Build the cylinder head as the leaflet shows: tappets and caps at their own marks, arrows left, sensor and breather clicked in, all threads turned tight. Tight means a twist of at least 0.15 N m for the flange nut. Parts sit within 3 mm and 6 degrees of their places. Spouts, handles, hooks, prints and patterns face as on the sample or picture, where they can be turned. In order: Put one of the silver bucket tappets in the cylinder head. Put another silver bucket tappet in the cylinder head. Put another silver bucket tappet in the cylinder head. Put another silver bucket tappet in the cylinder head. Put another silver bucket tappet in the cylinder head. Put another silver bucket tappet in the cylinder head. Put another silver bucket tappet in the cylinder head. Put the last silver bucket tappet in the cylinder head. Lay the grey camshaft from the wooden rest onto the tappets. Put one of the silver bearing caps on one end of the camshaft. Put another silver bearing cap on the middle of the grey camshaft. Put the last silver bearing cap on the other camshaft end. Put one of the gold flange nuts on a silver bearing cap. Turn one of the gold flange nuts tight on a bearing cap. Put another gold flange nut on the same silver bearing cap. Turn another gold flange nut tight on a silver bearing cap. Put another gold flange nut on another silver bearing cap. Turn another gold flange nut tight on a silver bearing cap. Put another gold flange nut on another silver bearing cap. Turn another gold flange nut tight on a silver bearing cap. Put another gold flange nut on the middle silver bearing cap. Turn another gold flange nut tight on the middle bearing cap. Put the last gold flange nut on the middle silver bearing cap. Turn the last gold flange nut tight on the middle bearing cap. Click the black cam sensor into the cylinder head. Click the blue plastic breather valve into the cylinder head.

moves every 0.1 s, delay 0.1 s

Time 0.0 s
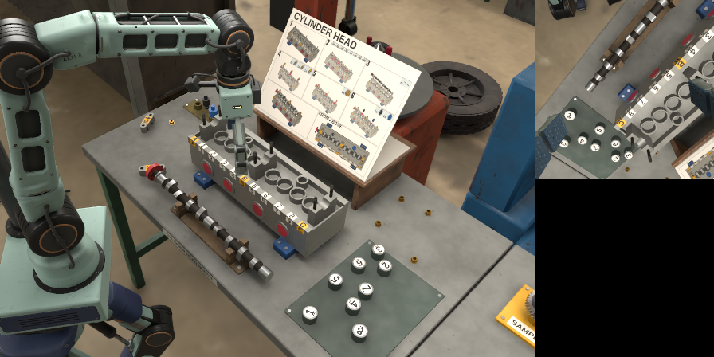C546 R482694457499600500482500598138e405614419

hold
R500497500
R500491500e500491500
R500483500e500482500
R500477500e500478500
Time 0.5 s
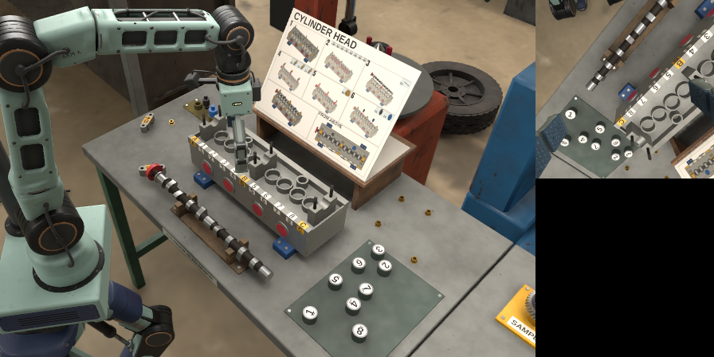C546 R482691457499600500482500598138e405613419

R500475500e500479500
R500477500e500479500
R500478500e500479500
R500479500e500479500
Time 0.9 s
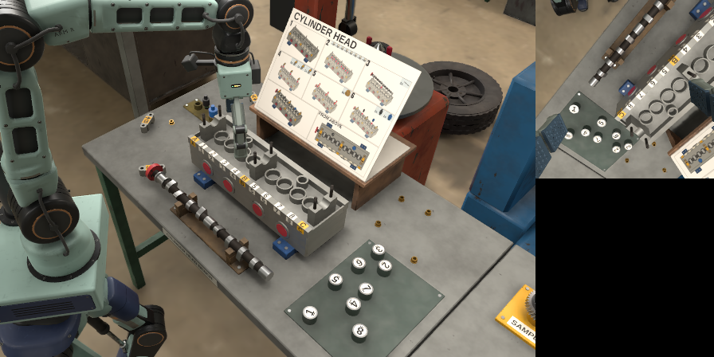C546 R482681457499600500482500598138e404603419

R500482500e500480500
R500488500e501481501
R500495500e501489501
hold
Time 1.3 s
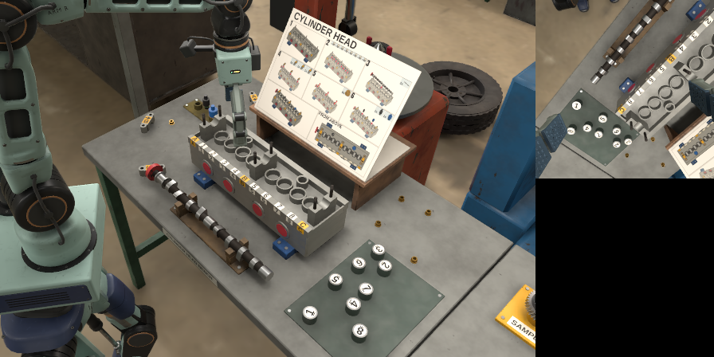C546 R482674457500600500482500598138e405594419

hold
hold
hold
B500500502
R500500500 B503499509
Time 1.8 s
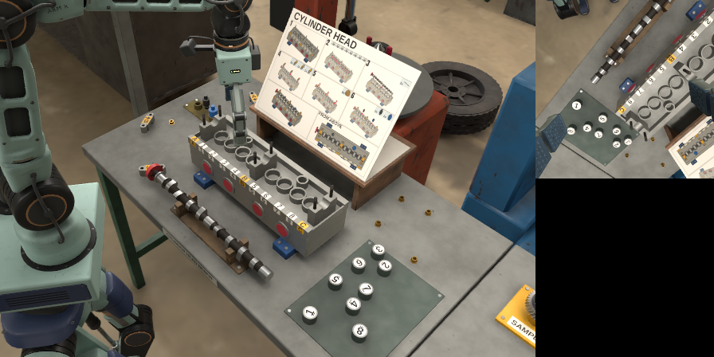C546 R482674457499600500482500598138e405594419

B507497522
B511495537
B515494550
B519493560
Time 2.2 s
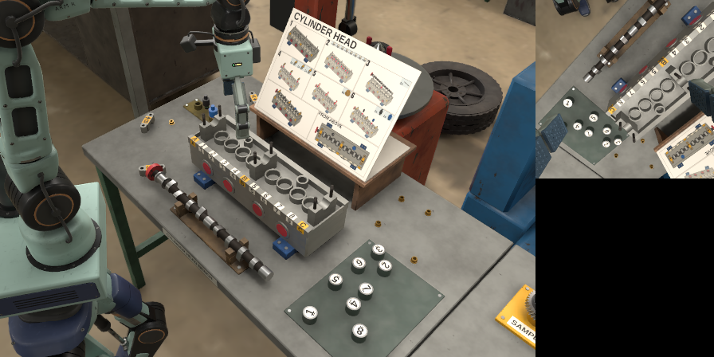C546 R482675464500600500474500597138e407594420

B521492567
B522491572
B522491574
B522491574
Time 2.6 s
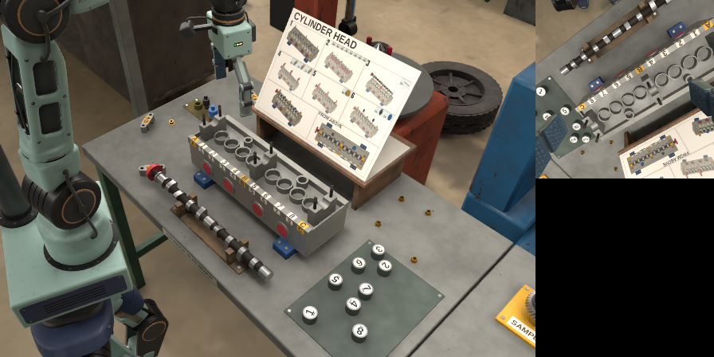C546 R479674481500600500455500589138e414594422

B521492568
B519493562
B516494552
B513495542
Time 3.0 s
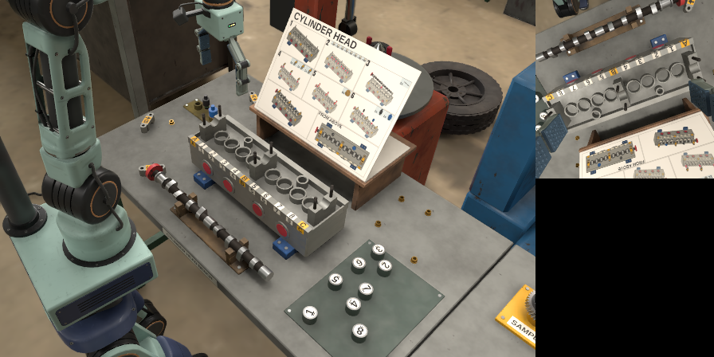C546 R473675495500600500440500580138e421594427

B509496528
B504498513
hold
hold
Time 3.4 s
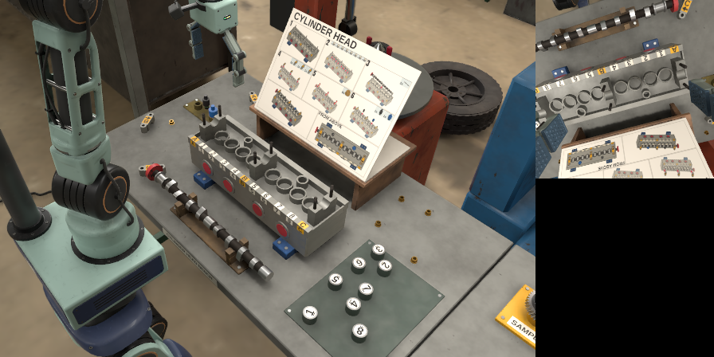C546 R469675502500600500432500574138e423594429

hold
hold
R503504495500499500460
R506509489500499500460
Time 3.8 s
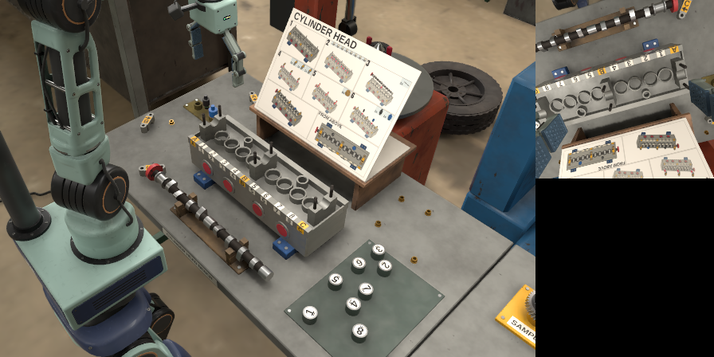C546 R469675502500600500433500574138e423594429

R512518479500498500460
R516525471500497500460
R519530465500496500460
R521531463500496499460
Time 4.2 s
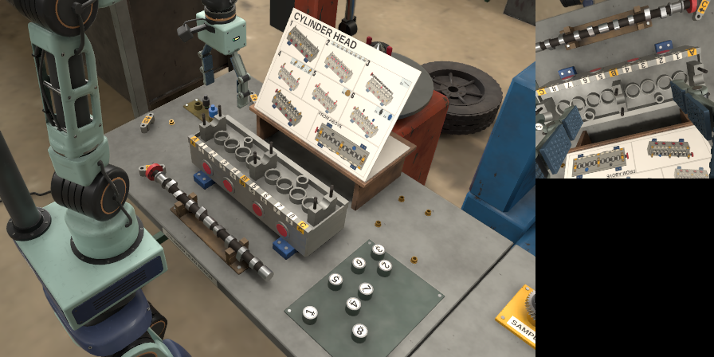C546 R475683492499600500430500571101e423593426

R521532462500496499460
R521532462499496500465
R521532462499496500500
R521532463500496499500
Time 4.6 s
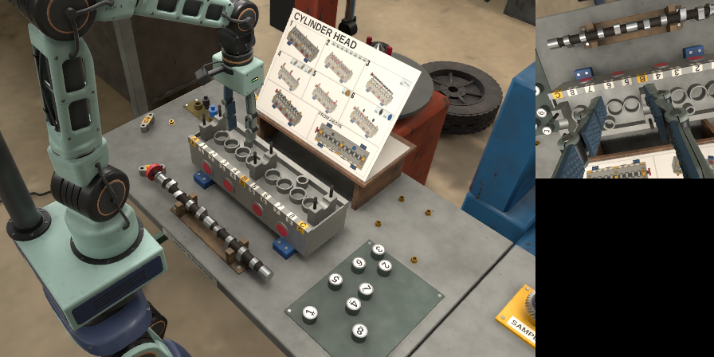C546 R484697476499600500426500567044e424593423

R521533462500496499500
R521533461499496499500
R521532462499496499500
R521532462500496499500
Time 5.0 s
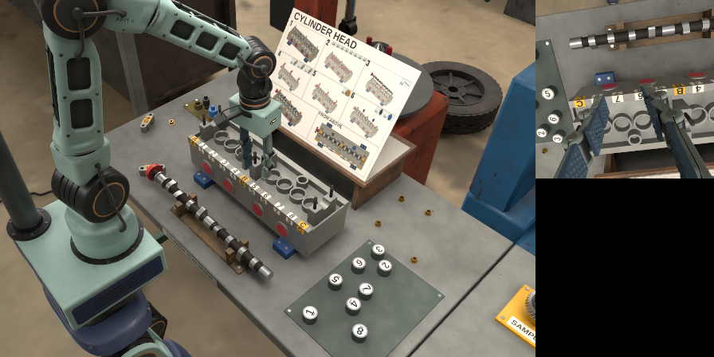C546 R494712459500600500422500562044e428594426

R521532462500496500500
R521533462499496500500
R521533462499496499500
R520532462499495499500
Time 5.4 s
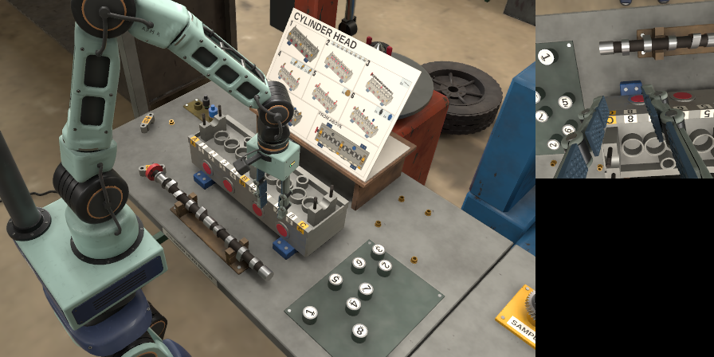C546 R502724445499600500418499558044e438596432

R520532462499495499500
R521532462500496499500
R521532462500496500500
R521532462500496500500e540520494
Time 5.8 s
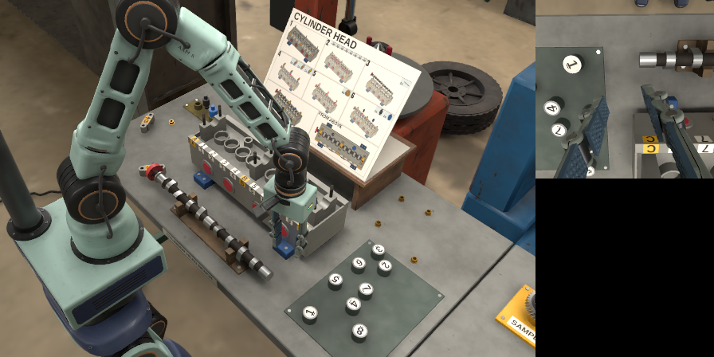C546 R512740427500600500414500552044e454602434

R521534462499496499500
R520533463499496499500
R516531469500496499500
R513528476
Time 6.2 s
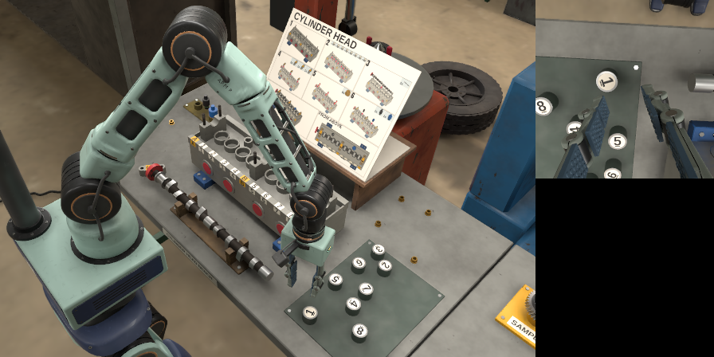C546 R521755411499600500411500546044e472612429

R508521485500499499500
R504513492
R502506497
hold
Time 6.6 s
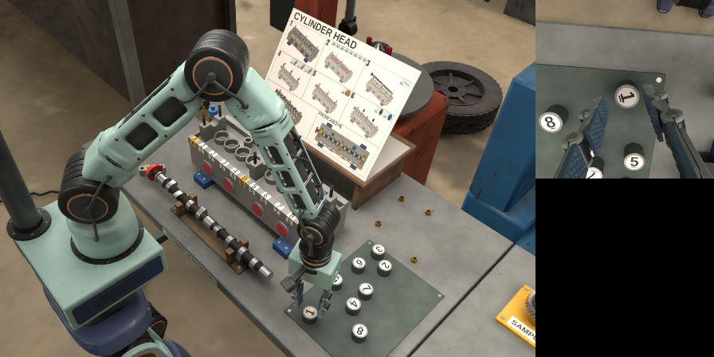C546 R524763405500600500411500545044e480619423

R500499500500499500500
hold
hold
R500503501
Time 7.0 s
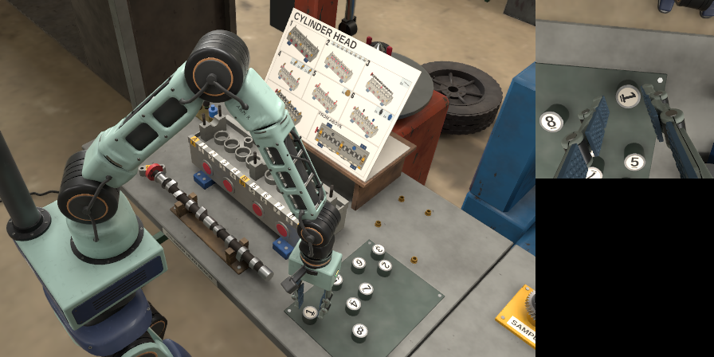C546 R524763405500600500410500544044e481619423

R500506502500501500500
R501509504
R501512506500501500500
R501513505
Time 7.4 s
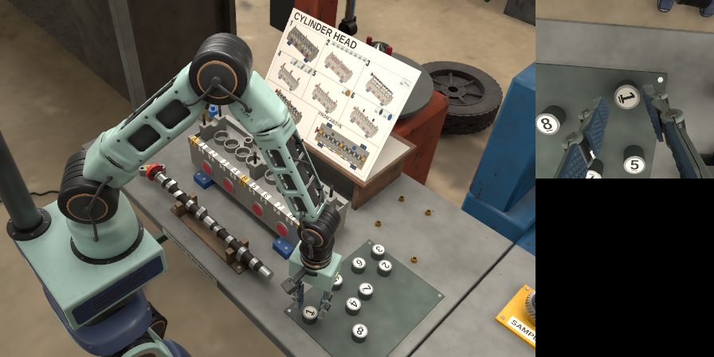C546 R524765406500600500411500545044e482621423

R500511502
R500509500
R500507500
R500505500
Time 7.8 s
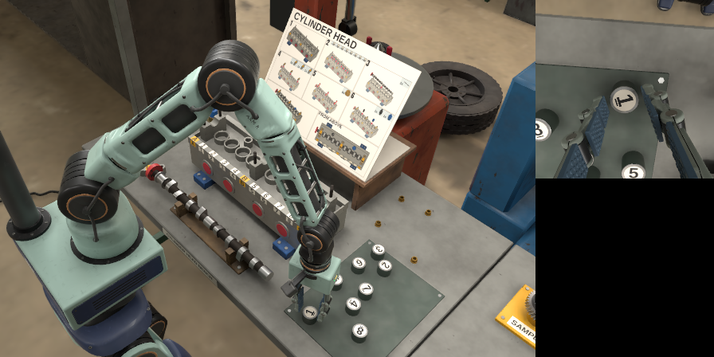C546 R525770407500600500411500545044e485624423

R500503500
hold
hold
R500500500500500500460
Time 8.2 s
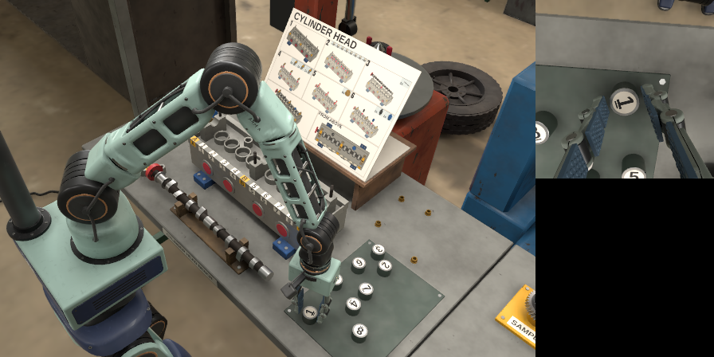C546 R525772407500600500411500545044e486625423

R500500500500500500460
R500500500500500500460
R500500500500500500466
hold
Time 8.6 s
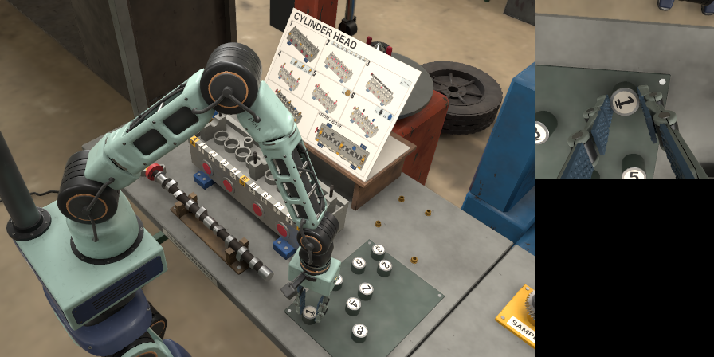C546 R525772407500600500411500545034e486625423

hold
hold
hold
R500496501
R499490502500501500500
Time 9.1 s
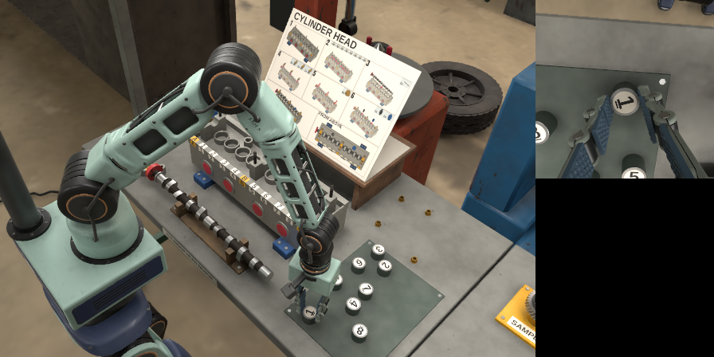C546 R525772407500600500411500545034e486625423

R498482505500503500500
R495476509500504500500
R491471520500508500500
R487470530500513500500
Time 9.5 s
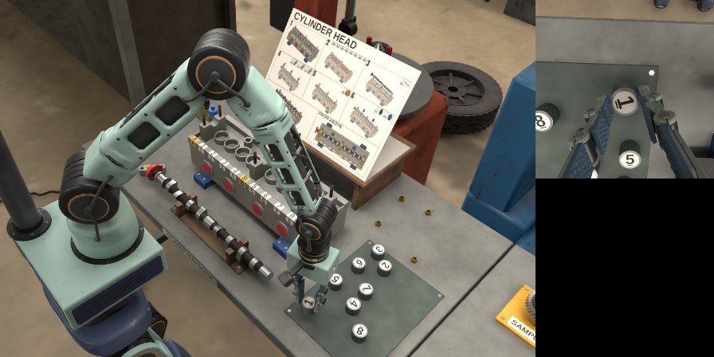C546 R524765409500600500413500549034e481620425

R483471538500516501500
R480473542500518501500
R480474544500519501500e465484529
R480475544500519500500e464485526
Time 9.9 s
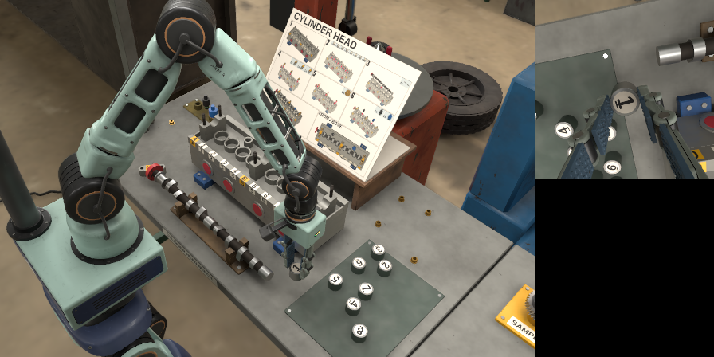C546 R515751427500600500428500570034e467611436

R480475544501519500500e464486520
R480476544501518500500e464488514
R480475545501519501500
R480475545500519501500
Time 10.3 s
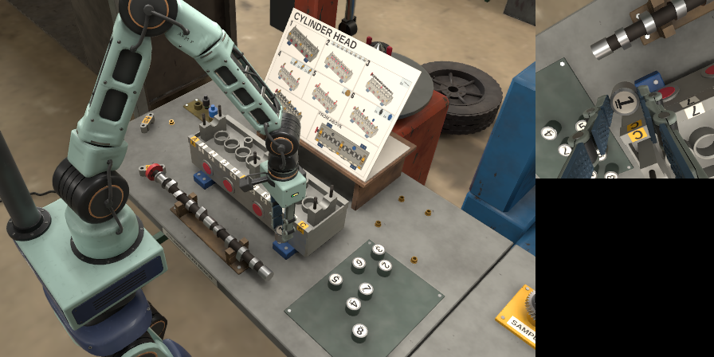C546 R506740446500600500450500587034e451604445

R480475544500519500500
R480476544500519500500
R480476545501519500500
R480476545501519501500
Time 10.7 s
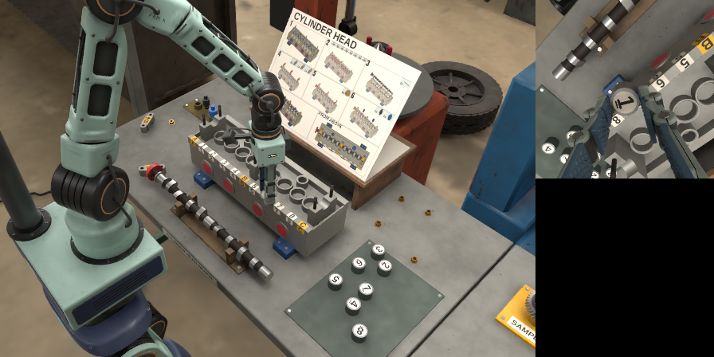C546 R497729465500600500476500597034e437600447

R480477544501519501500
R480478544501520500500
R480483544500520500500
R480489544500519500500
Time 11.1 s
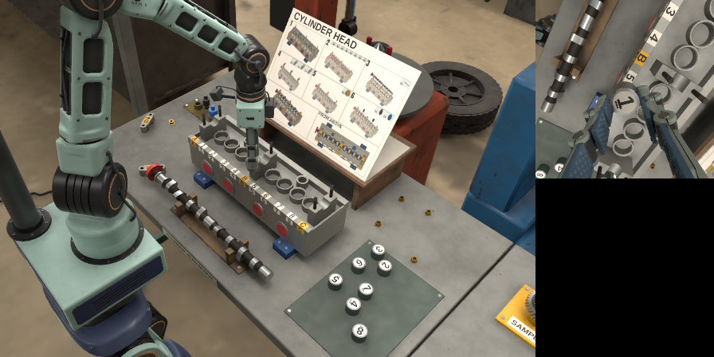C546 R488720483500600500505500600034e428599447

R480496545501519500500
R479500544501519500500e488508523
R480504544501519500500e487511527
R480508544501519500500
